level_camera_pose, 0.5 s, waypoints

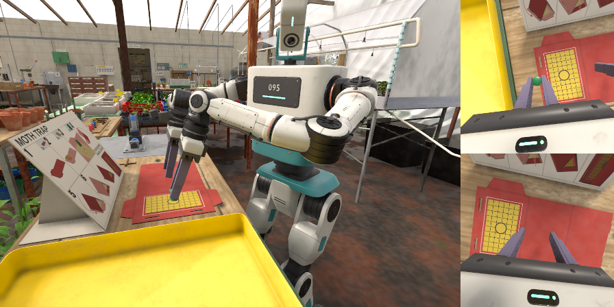R -221 335 790, -24 97 -7, -32 -1 95, 67. L -152 316 591, -33 94 -9, -25 0 97, 23. Base. Camera 403, 0 32 95, 100 -1 0
R445584448476597493468499595067 L462579398467594491475500597023 B500500500

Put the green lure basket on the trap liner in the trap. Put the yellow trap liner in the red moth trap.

R434583478487599497464498593000 L456586419467594490471500596021
